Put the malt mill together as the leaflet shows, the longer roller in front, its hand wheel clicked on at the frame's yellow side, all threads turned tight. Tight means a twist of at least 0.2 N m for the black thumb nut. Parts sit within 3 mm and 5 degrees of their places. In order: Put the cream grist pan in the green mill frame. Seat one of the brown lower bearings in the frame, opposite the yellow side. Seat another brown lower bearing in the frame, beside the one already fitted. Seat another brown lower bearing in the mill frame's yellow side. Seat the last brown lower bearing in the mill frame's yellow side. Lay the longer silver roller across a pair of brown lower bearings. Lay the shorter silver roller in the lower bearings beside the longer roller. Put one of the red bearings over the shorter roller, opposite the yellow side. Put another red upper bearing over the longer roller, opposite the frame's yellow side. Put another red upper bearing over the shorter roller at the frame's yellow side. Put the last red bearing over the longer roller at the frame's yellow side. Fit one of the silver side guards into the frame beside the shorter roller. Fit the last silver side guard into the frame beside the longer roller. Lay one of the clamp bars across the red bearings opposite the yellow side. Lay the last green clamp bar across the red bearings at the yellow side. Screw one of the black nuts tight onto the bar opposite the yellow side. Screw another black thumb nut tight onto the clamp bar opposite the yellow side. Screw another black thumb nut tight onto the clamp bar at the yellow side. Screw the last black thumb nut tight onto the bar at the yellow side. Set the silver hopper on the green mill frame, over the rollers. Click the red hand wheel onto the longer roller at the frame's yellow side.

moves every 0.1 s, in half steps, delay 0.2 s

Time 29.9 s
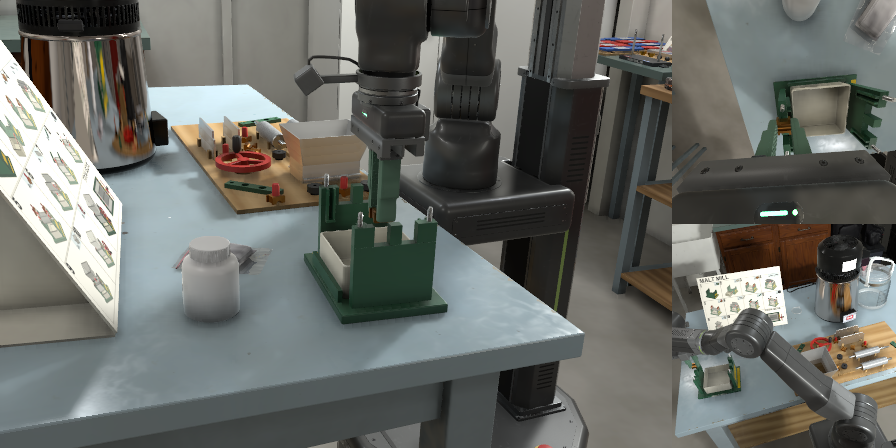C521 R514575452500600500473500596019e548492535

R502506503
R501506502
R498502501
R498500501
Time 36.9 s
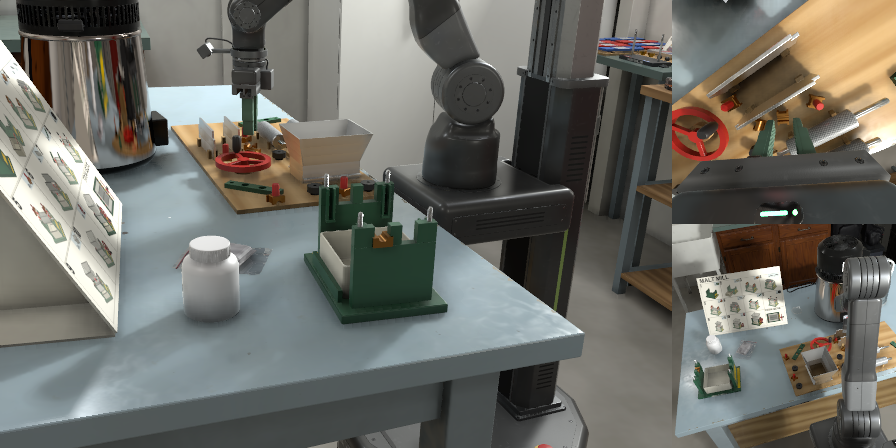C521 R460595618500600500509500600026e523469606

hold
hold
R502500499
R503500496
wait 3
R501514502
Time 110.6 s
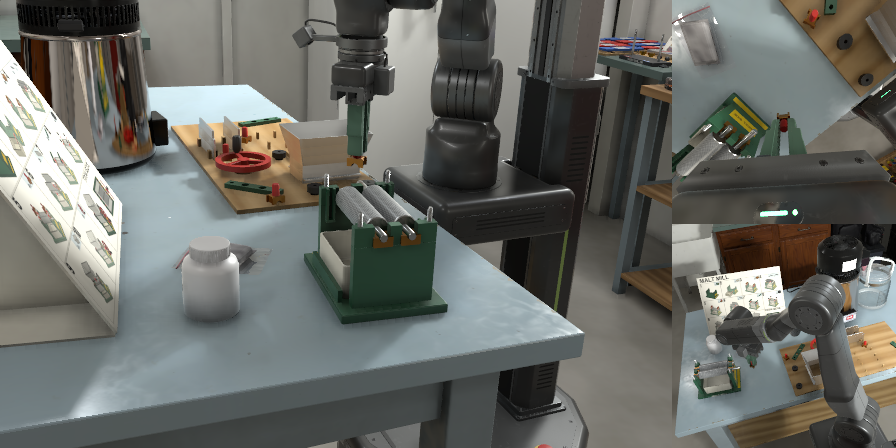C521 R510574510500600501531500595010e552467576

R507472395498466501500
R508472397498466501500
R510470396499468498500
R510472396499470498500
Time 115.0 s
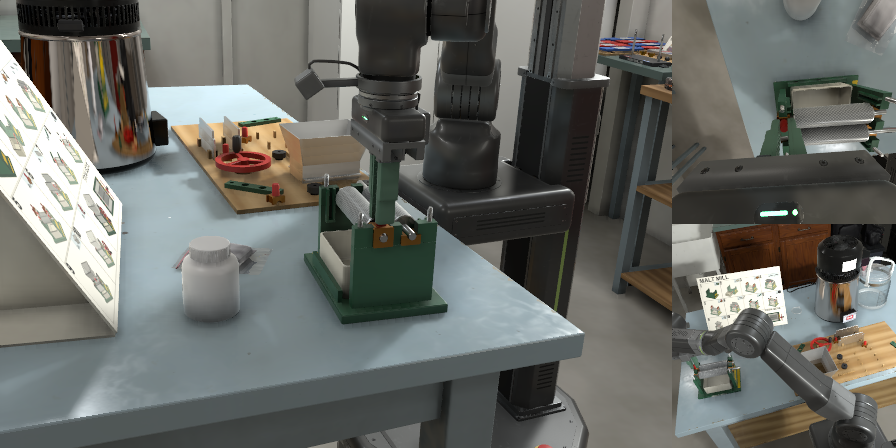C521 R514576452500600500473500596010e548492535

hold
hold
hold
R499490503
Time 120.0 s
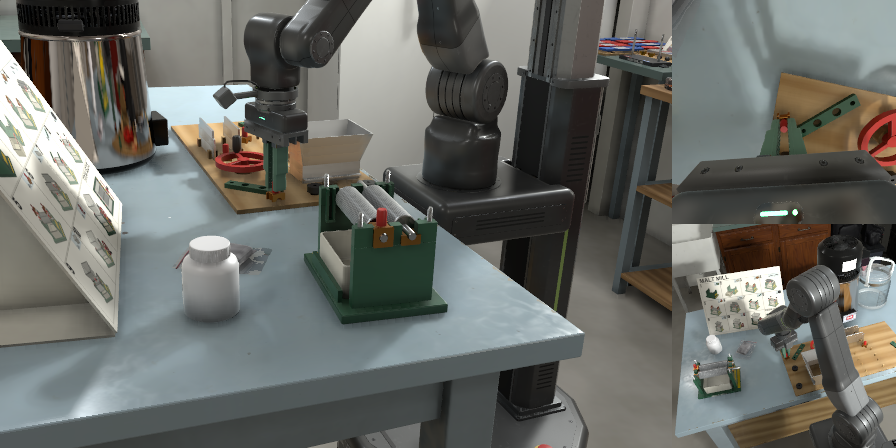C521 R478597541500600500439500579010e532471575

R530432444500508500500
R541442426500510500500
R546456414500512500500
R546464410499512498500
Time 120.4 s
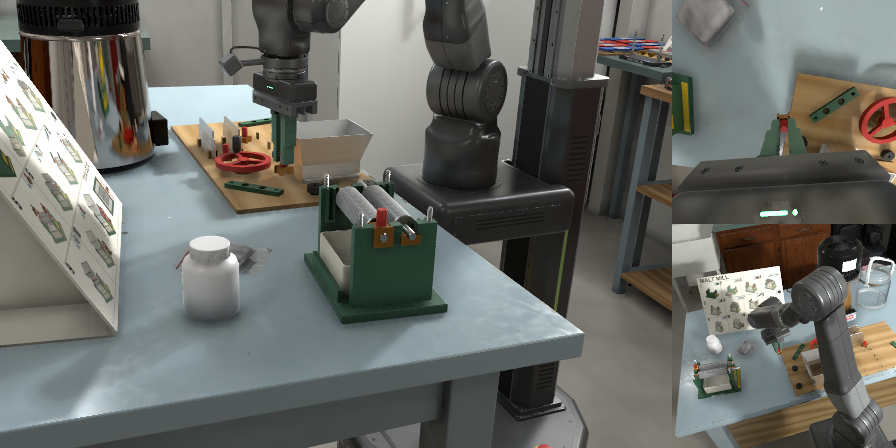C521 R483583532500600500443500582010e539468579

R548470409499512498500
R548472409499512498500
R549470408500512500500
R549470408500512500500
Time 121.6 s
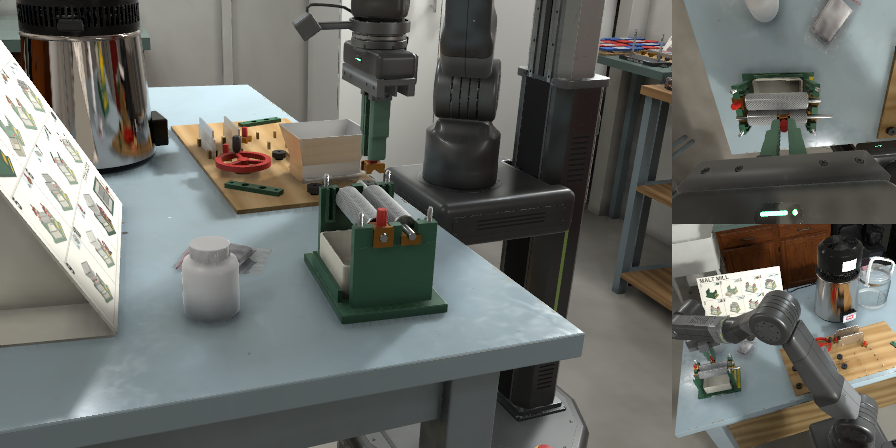C521 R514564471500600500467500595010e550477554

R533520440497506499500
R516548471
R505550493
R502536499500500500500
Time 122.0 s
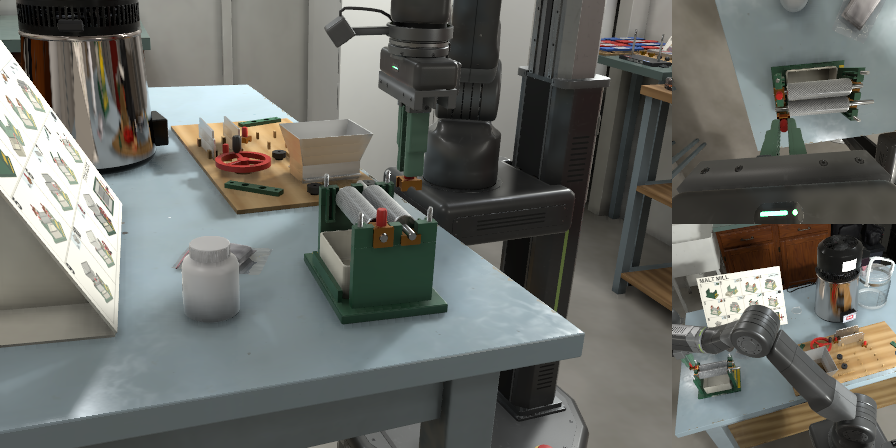C521 R522565455500600500473500596010e553485541

R501518502
hold
hold
R500496504
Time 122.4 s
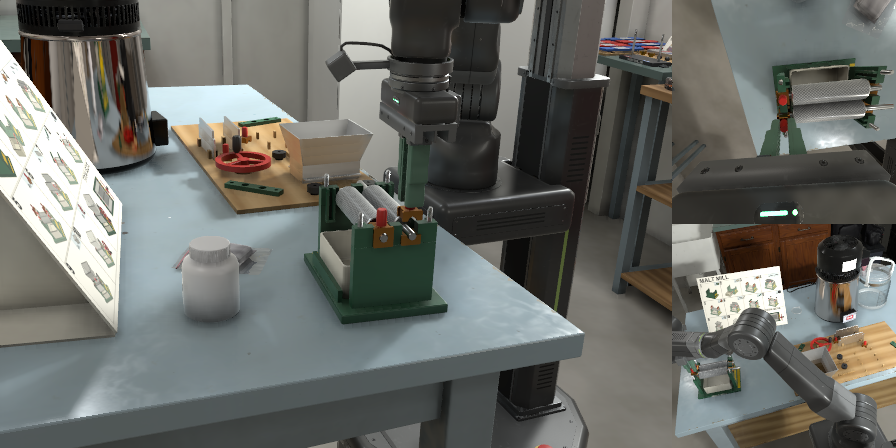C521 R522572454500600500473500596010e553488538

R500498504
R500502504
R502506503
R501506502
R498504501
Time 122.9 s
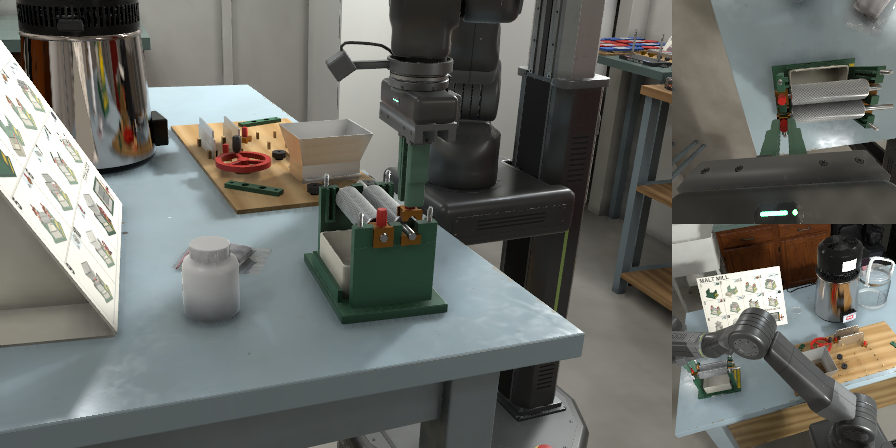C521 R522572454500600500473500596010e553488539

R497502502
R498500501
R501498502
R503498505
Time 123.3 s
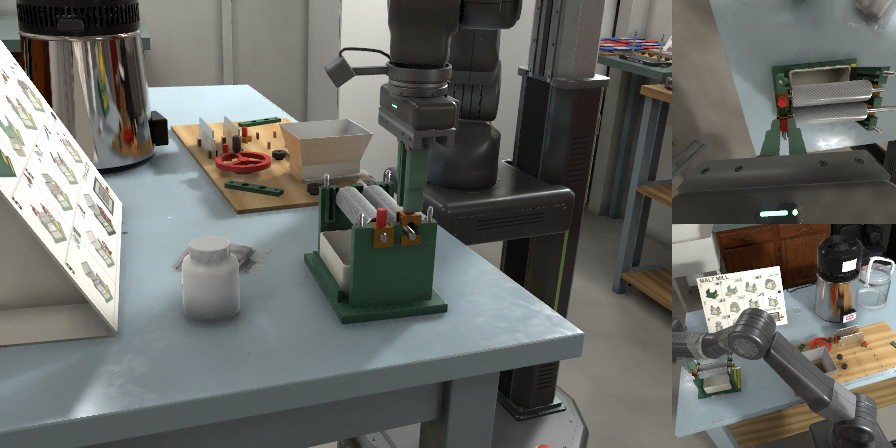C521 R522574454500600500473500596010e552488538

R500498504
R497498504
R498500501
R503500501
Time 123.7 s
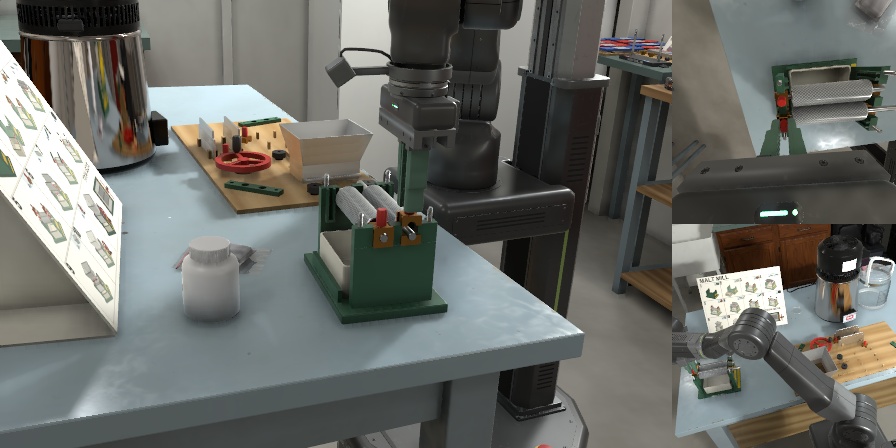C521 R522574454500600500473500596010e552488538

R502500503
R501498506
R500498504
R499500503
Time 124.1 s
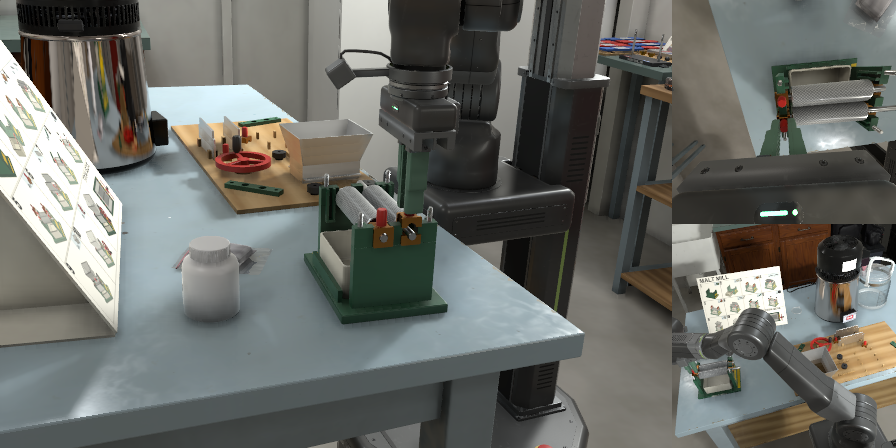C521 R522574454500600500473500596010e552488538

R499502503
R499502503
R501504502
R501506502
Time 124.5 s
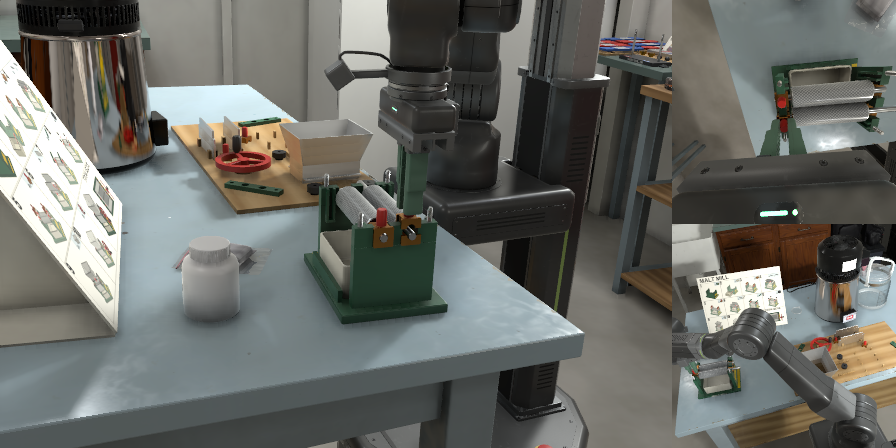C521 R522574454500600500473500596010e552488538

R501508502
R501506502
R501504502
hold
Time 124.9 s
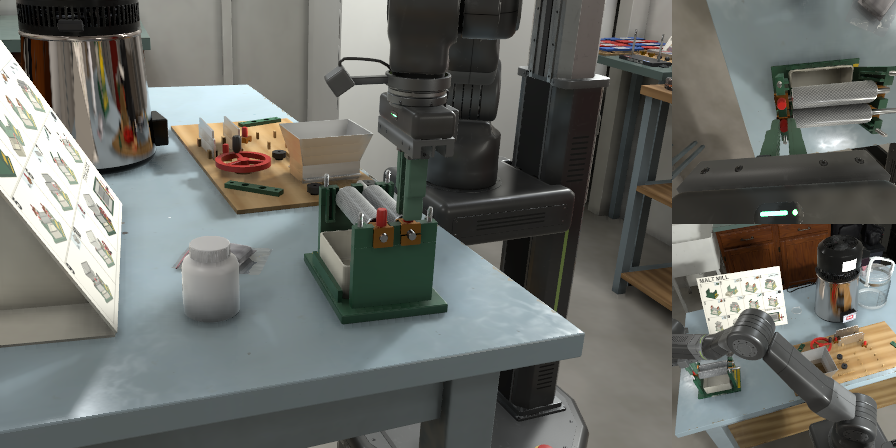C521 R522576454500600500473500596010e552489538

R499500503
hold
R499500503500500500510
R499500503500500500509
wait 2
R501496502
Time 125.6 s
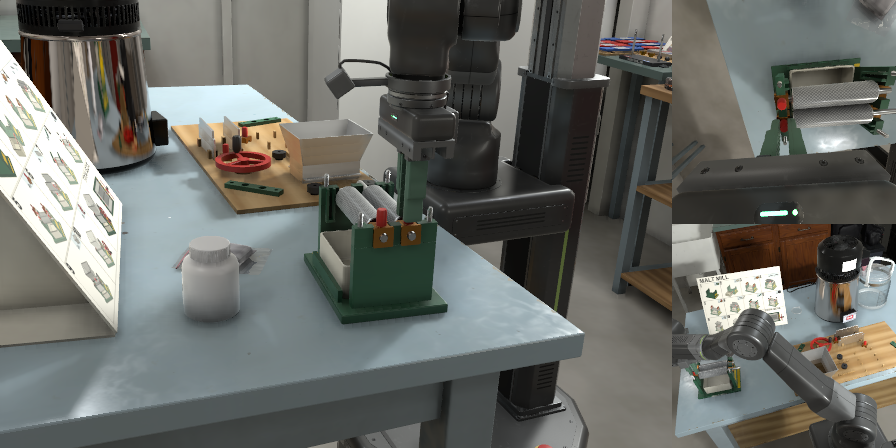C521 R522576454500600500473500596014e552489537

R501480502
R499466507500500500507
R492456527
R483458551
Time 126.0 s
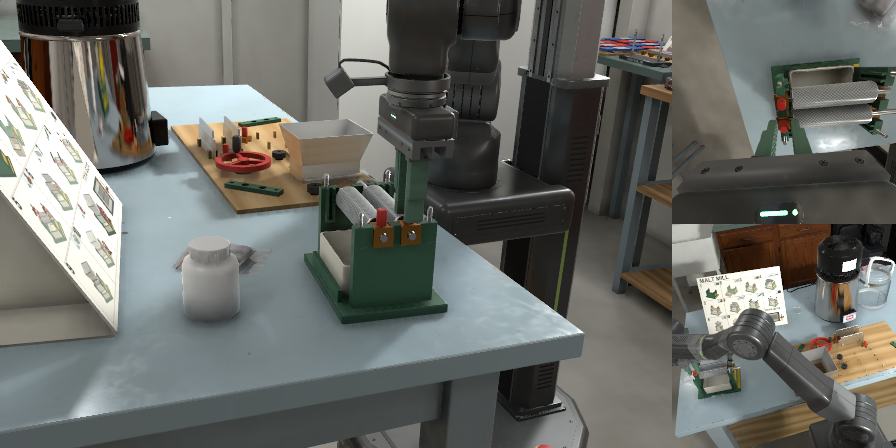C521 R522575454500600500473500596019e552489538

R472472577500502500500
R466490595
R464502603500502500500
R462504604
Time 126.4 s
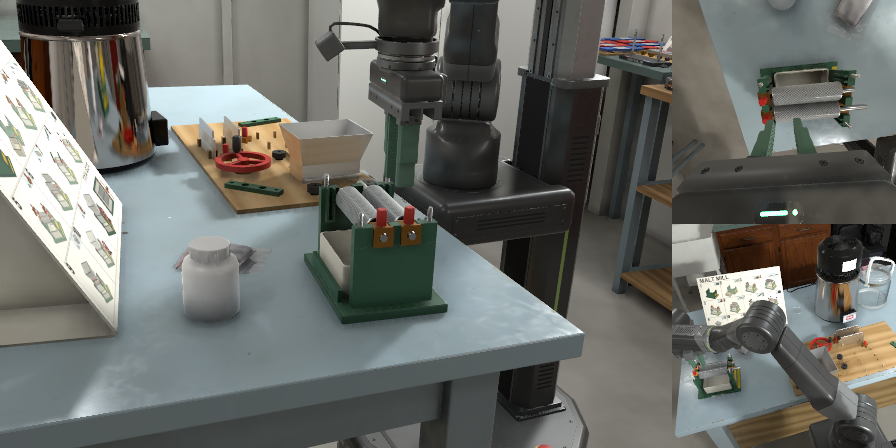C521 R519568464500600500473500596026e552481547

R462506604500502500500
R462506604
R464506603500502500500
R464504603
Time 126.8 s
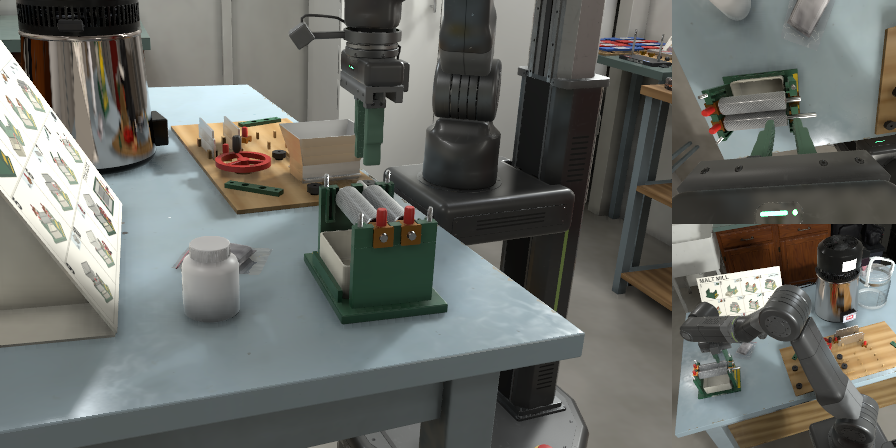C521 R509569489500600499475501597026e549471565

R462504604501502502500
R462506604503504501500
R462506604
R461506602500502500500
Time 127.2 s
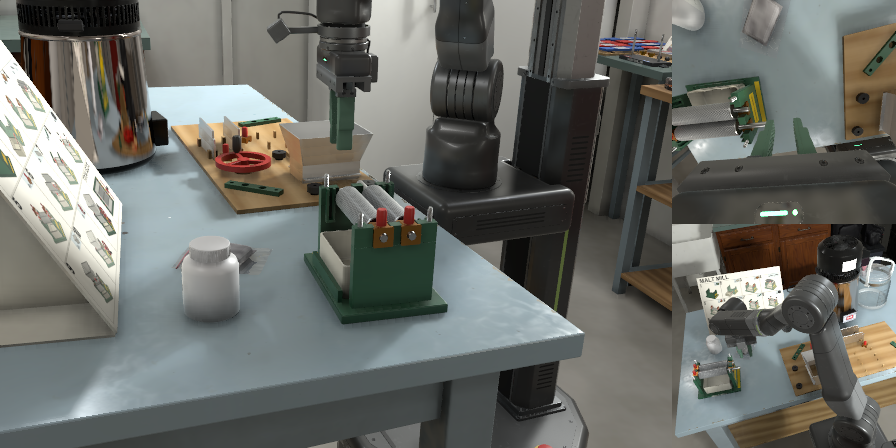C521 R502570509500600499476501597026e549467575

R464506603500502500500
R464506603501502502500
R461506602501502502500
R461506602503502501500
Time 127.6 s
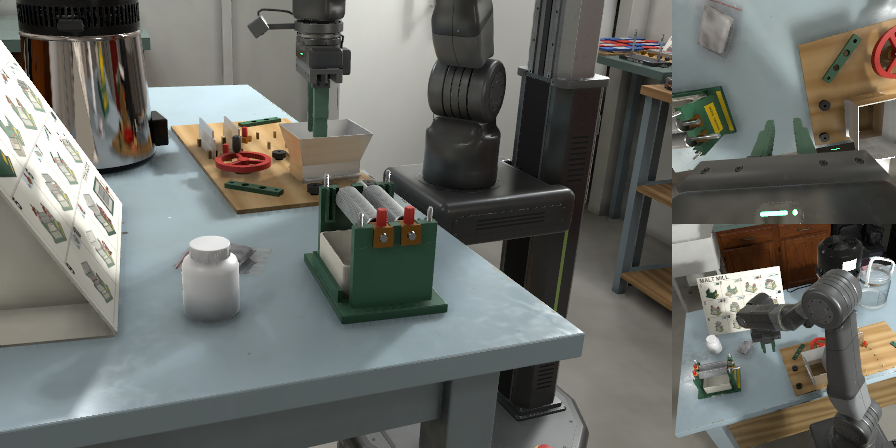C521 R494572531501600499478501598026e549464587

R461506602503504501500
R463506601
R464506603500502500500
R461506602500502500500
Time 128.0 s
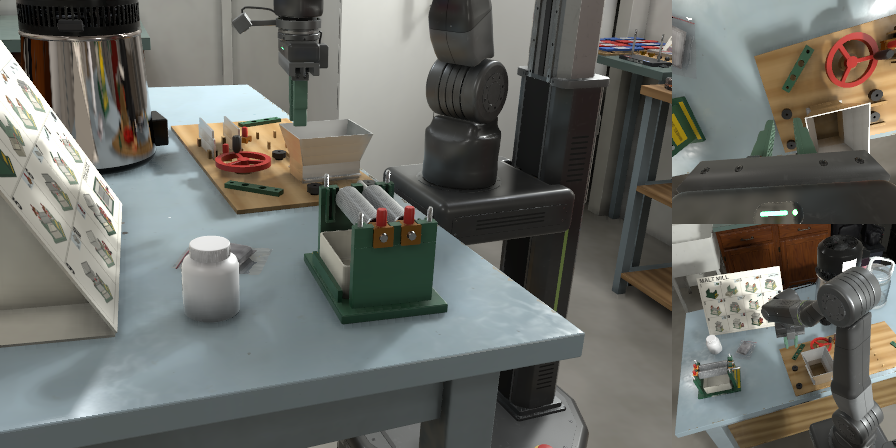C521 R485573553500600500480501598026e550463595

R461506602
R461506602503502501500
R461506602
R461508602501502502500
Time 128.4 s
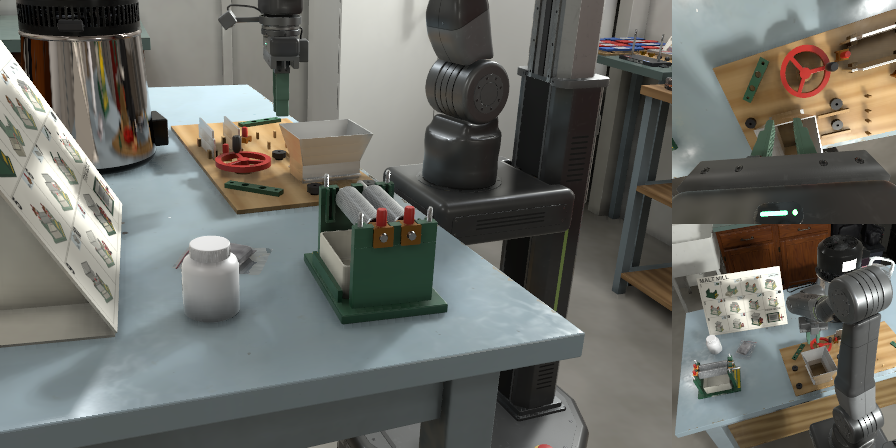C521 R477575575501600499481501598026e548462600

R461508602501504502500
R461506602
R460506600503502501500
R460510600
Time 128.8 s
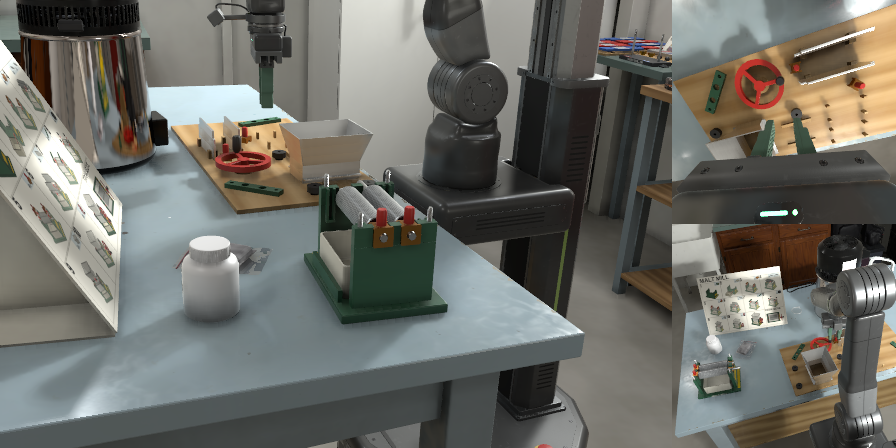C521 R469577597500600499483501599026e543463603

R462518599503502501500
R463530594
R471546576
R478556554
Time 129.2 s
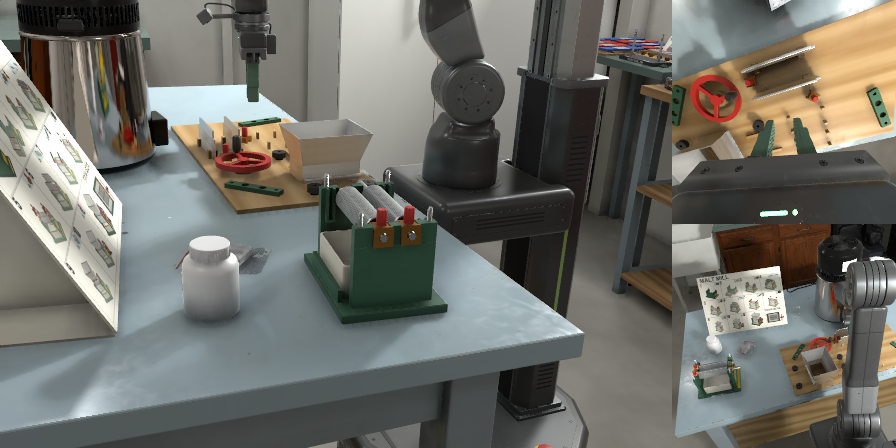C521 R461579619500600499485501599026e534465607

R488550527501502502500
R496536509
R501518502
hold
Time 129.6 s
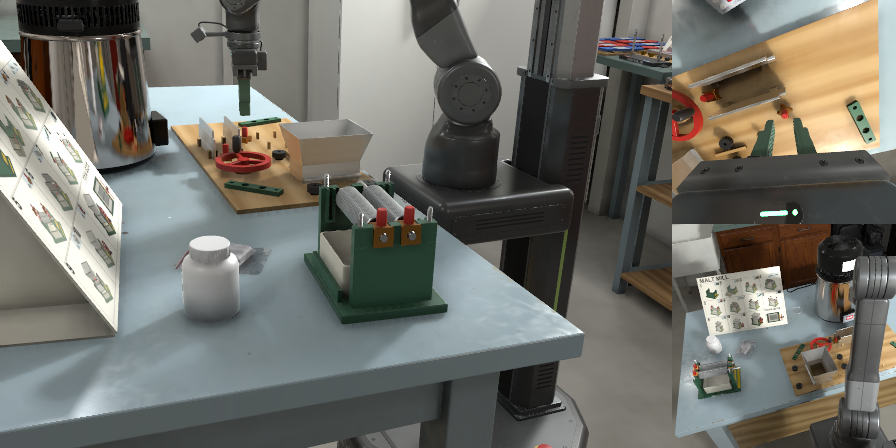C521 R456590632500600499485501599026e522469612

hold
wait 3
R502498499
hold
hold
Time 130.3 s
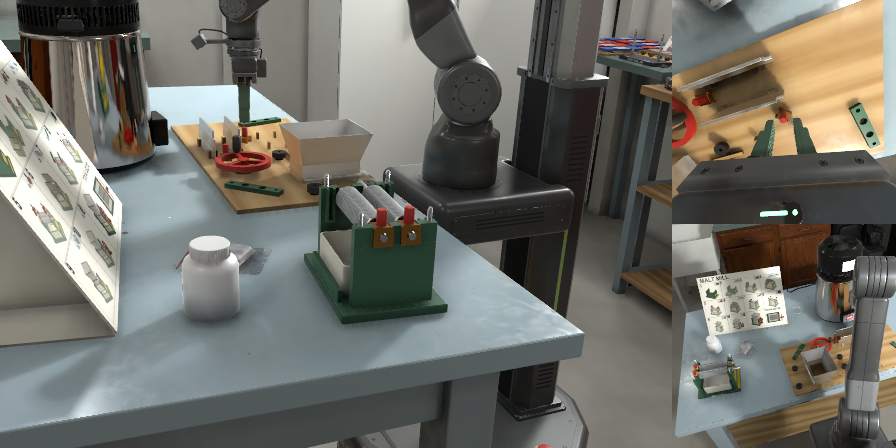C521 R456592632499600500486500599026e520470612

R503512496
R503528496502500499500
R502532499
R502528499
R502516499
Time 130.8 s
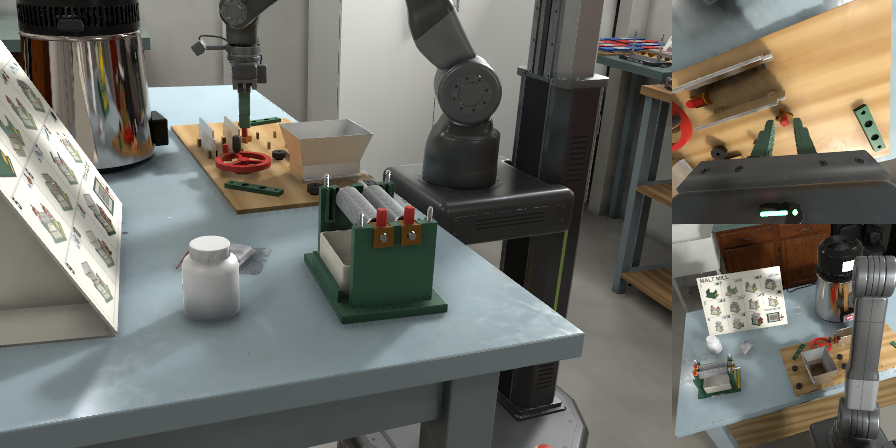C521 R456596631500600500486500599026e518471612

hold
hold
R503498501500498500474
hold
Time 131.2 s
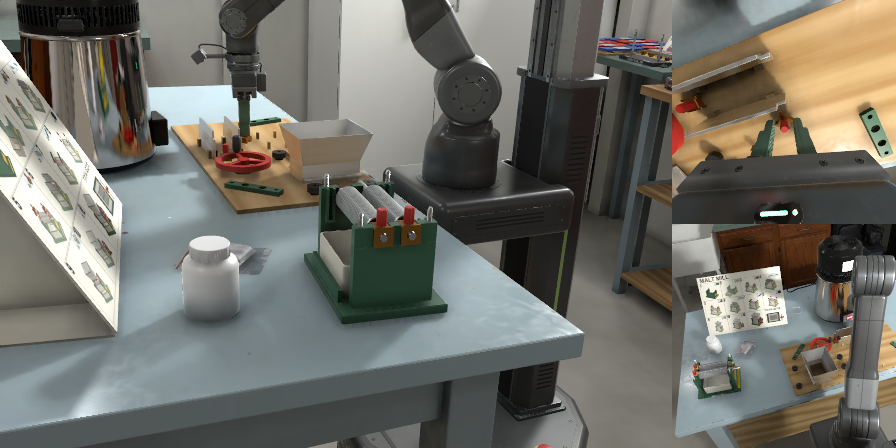C521 R456599631500600500486500599026e515472612

hold
hold
hold
hold
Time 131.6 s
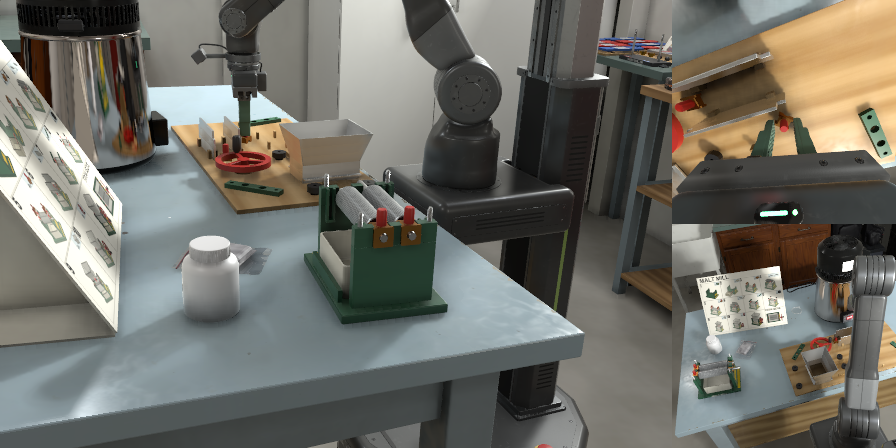C521 R456599632500600500485500599018e515472612

R502496499
R502482499
R503464496500502500500
R505440488500506500500
R510422474500508500500
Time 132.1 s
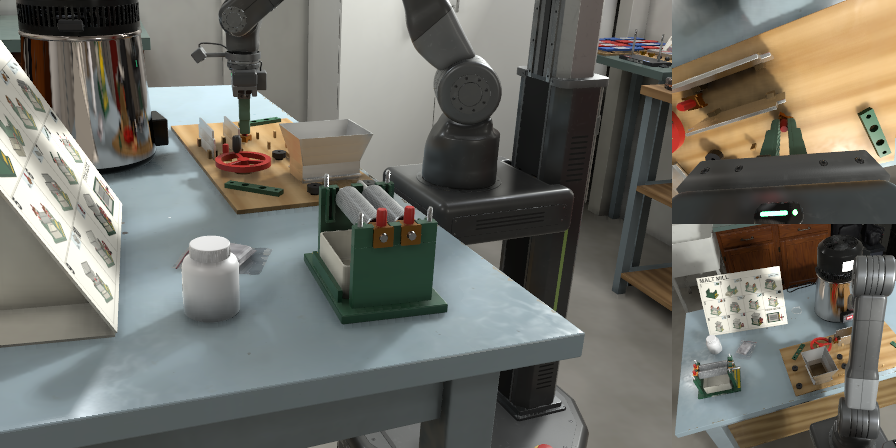C521 R456598632500600500485500599011e517472612

R521426447500510500500
R529442422500514500500
R533462403500516500500
R534476398497518499500
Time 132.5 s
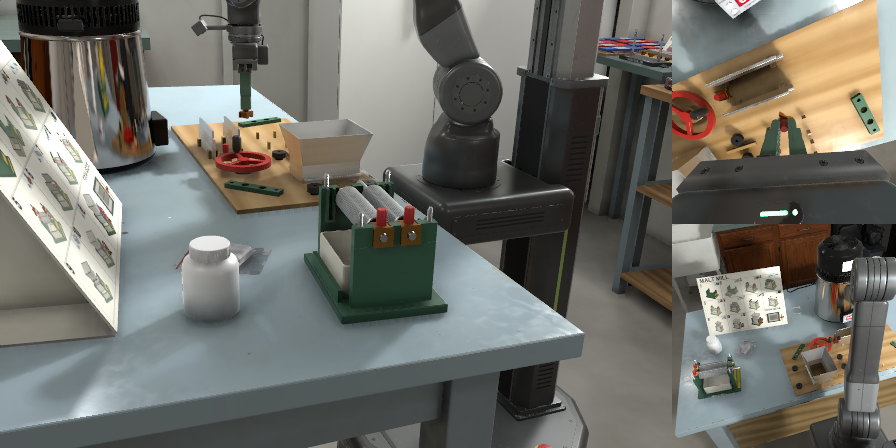C521 R458584625500600500491500600011e528467609

R536484397497518499500
R537486394498518501500
R537488394500518500500
R537488394499520498500
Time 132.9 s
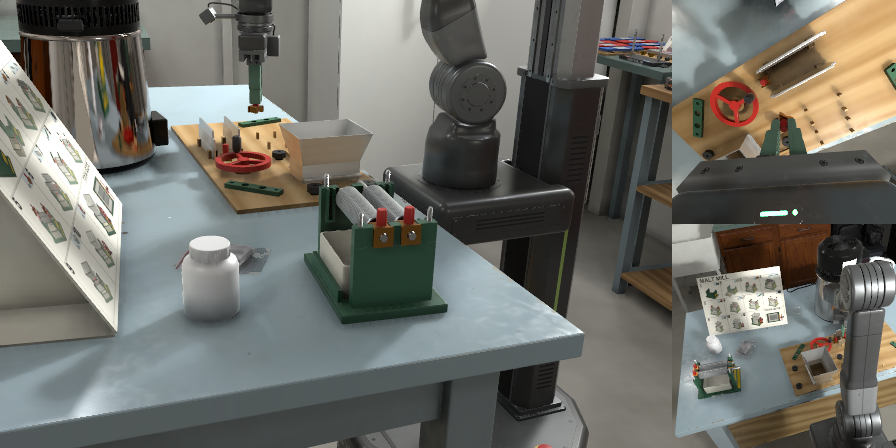C521 R465577604500600500504500600011e540464604

R535488395497520499500
R535486395497520499500
R537486394497520499500
R537488394497520499500
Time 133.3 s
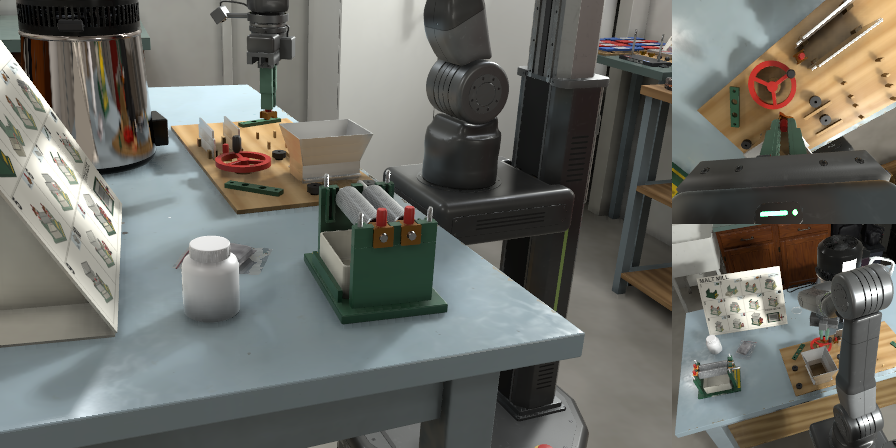C521 R473575581500600501518499598011e546463600

R535488395500522500500
R535488395500522500500
R534488394497520499500
R535488395497520499500
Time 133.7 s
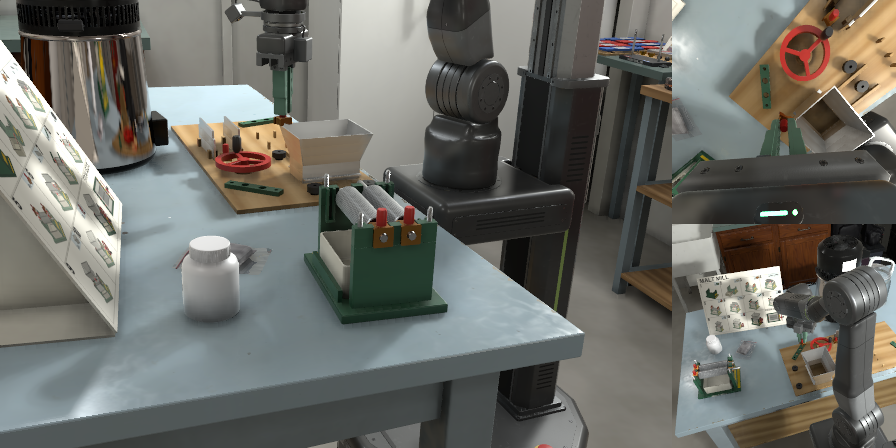C521 R481572559500600501533499594011e549463596

R535488395497520499500
R535488395499520498500
R535488395499520498500
R535488395498518501500
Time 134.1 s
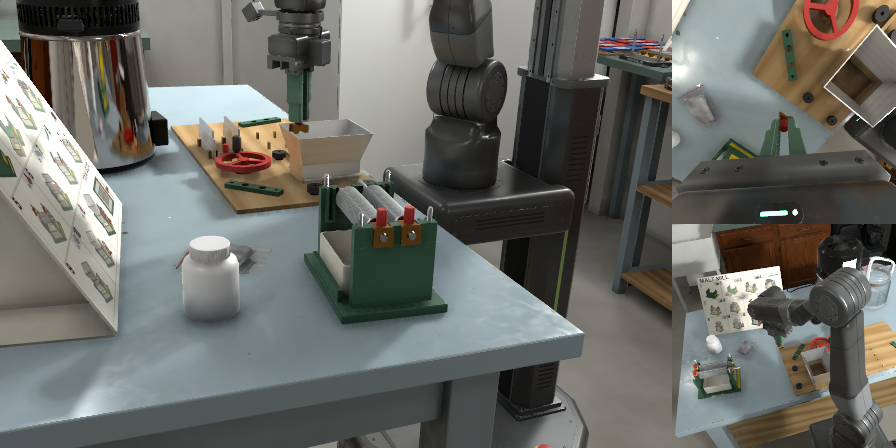C521 R488569536500600500547500588011e549464589

R535488395498518501500
R535488395499518498500
R535490395499516498500
R534494398498514501500
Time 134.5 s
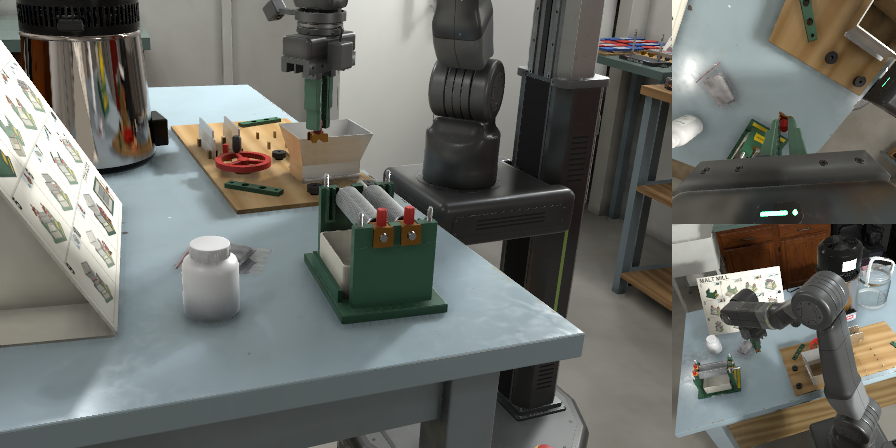C521 R496566513500600501559500581011e548467578

R530508414498512501500
R523522434497510499500
R513530465
R503528489
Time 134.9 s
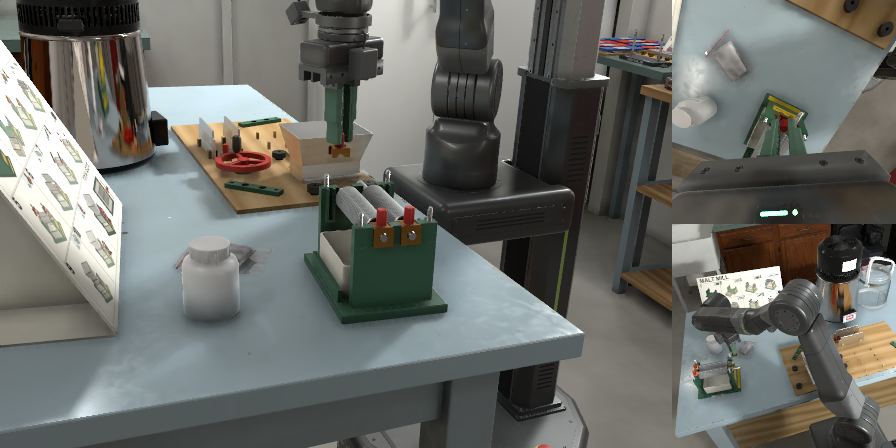C521 R503566491500600501568500573011e548472564

R501516502
R500504504500502500500
hold
R501498502
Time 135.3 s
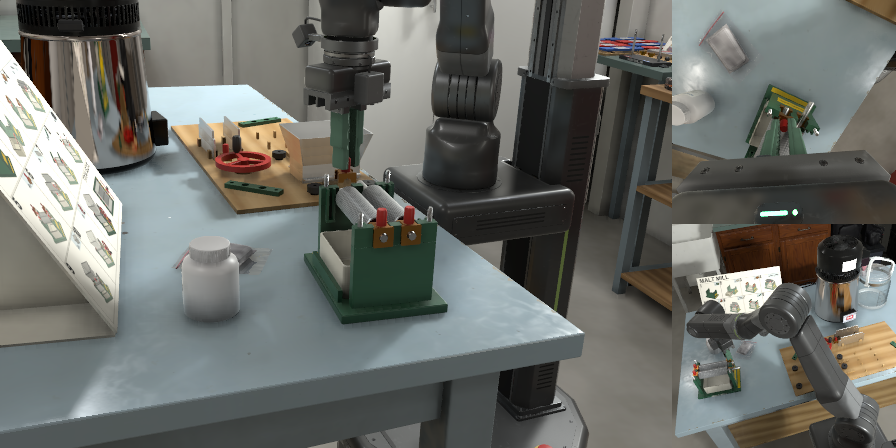C521 R505572486500600500569500572011e547474560

hold
hold
R500498504
hold
hold
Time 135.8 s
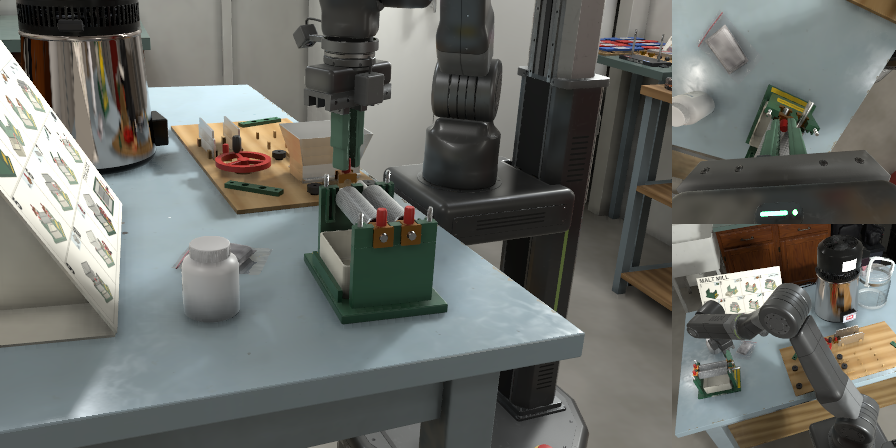C521 R505572486500600500570500571011e547474559

hold
R501500502
R501506502
R501508502
R499506503
R499504503
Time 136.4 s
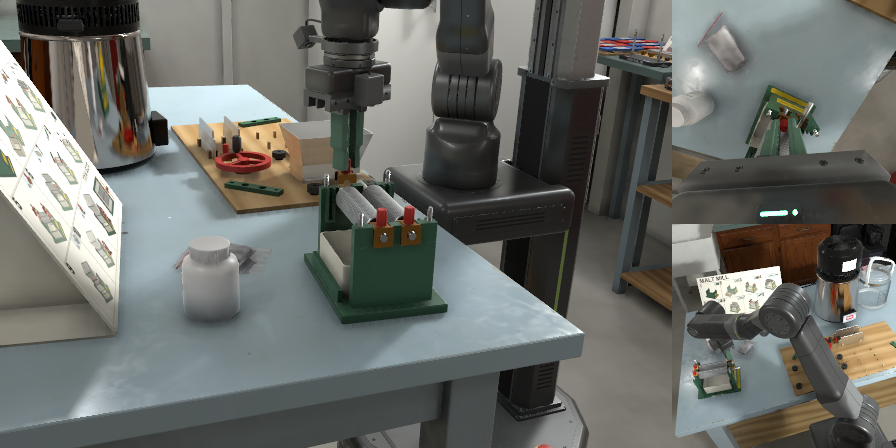C521 R505572487500600500570500571011e547474559

hold
hold
R503498505
hold
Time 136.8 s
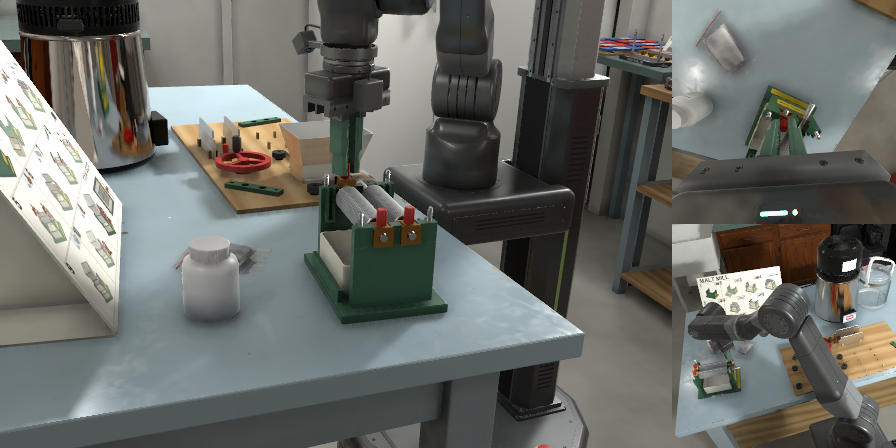C521 R505574487500600500570500571011e547475559

R499498503
hold
R501500502
hold
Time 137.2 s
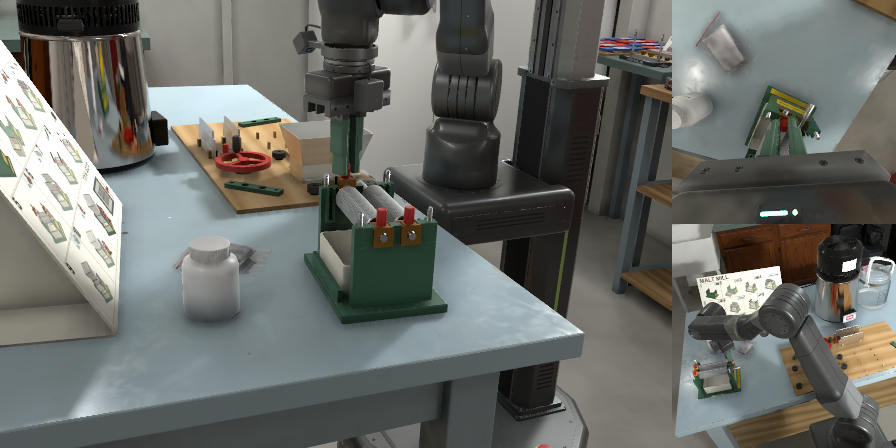C521 R505574487500600500570500571011e547475559

R500500504
hold
R499500503
hold
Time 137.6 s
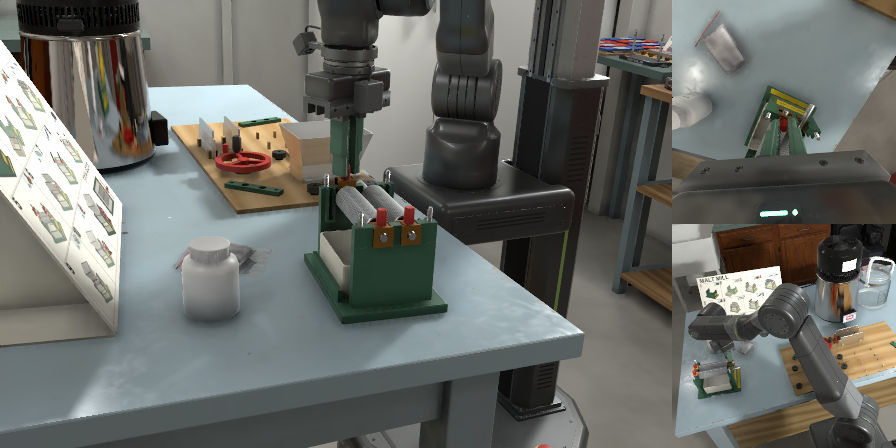C521 R505574487500600500570500571011e547475559

R501502502
R501504502
R501506502
R501506502
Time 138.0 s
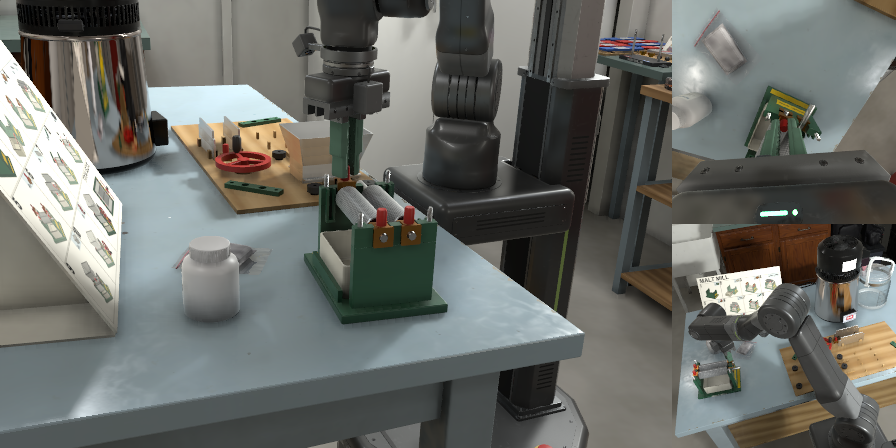C521 R505575487500600500570500571011e547475559

R501508502
R501506502
hold
hold
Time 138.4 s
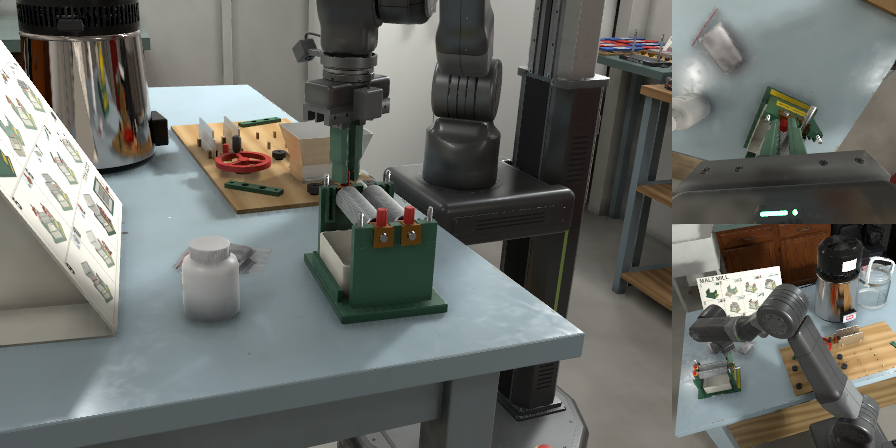C521 R505576487500600500570500571011e546475558

R501502502500500500510
R501502502500500500508
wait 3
R500498504
R500488504
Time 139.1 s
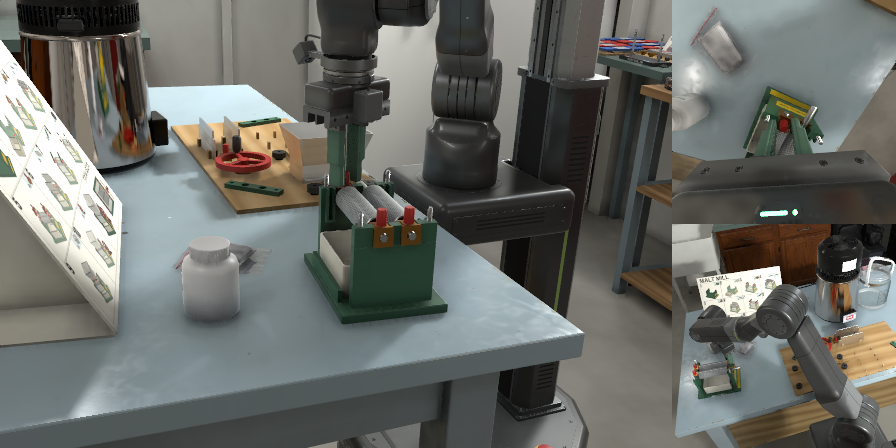C521 R505577487500600500570500571019e546475558

R501474502
R495462512498498501503
R486456533500494500500
R473464559500490500500
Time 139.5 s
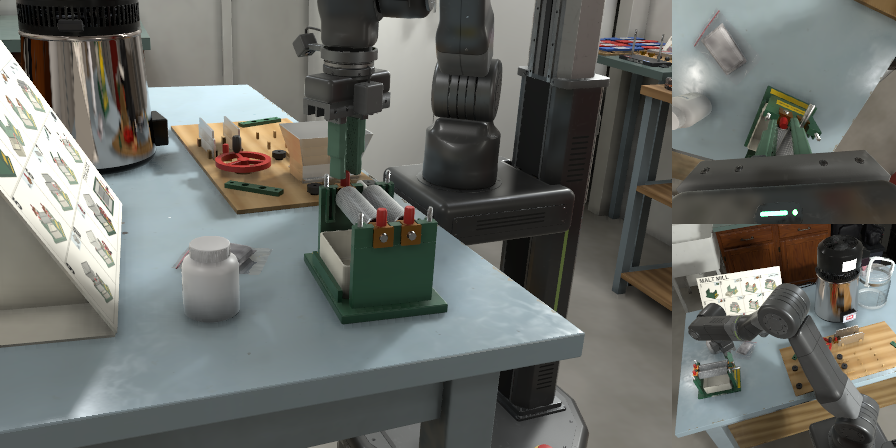C521 R505574487500600500570500571019e547475559

R462484579500488500500
R456500593500486500500
R455508596500484500500
R455508596500482500500
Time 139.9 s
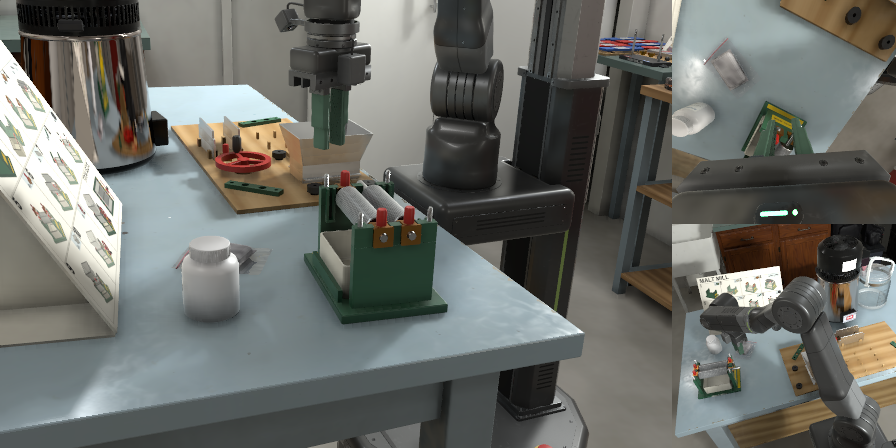C521 R498568500500600500564500577022e546470568

R455508596500480500500
R455510596501480502500
R455510596501480502500
R455510596503480501500
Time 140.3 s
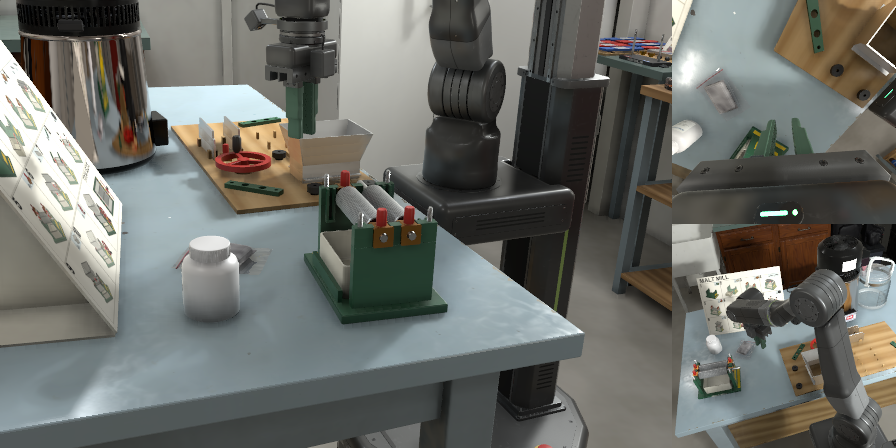C521 R488570521501600499553501585022e545467578

R454508594500480500500
R454510594500480500500
R455510596501480502500
R454508594501480502500
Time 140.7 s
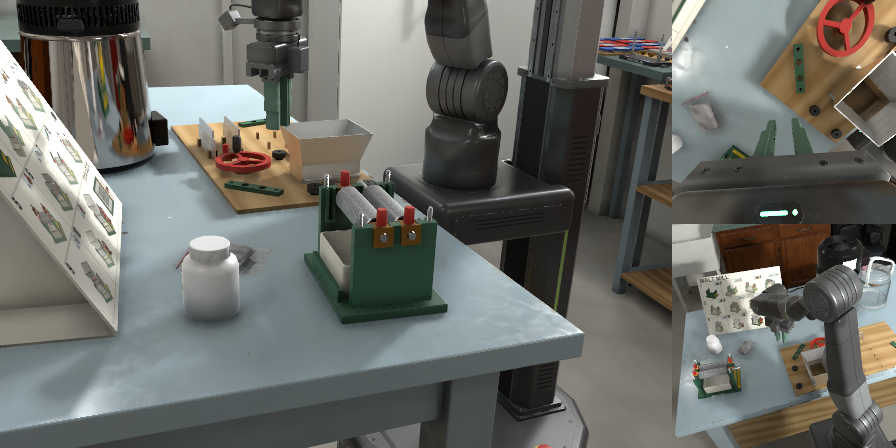C521 R478573542501600499539501592022e543465586

R455508596503480501500
R454510594503480501500
R456510593501480502500
R454512594501480502500
